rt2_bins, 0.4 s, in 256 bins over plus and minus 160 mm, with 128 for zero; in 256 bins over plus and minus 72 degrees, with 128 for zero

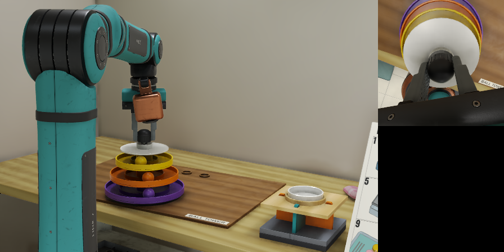R 472 398 167, 0 0 -100, 85 -53 0, 34. Camera -343 -861 507, 59 78 -21, 80 -61 1

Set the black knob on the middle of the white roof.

0 129 129 128 128 128 131 141
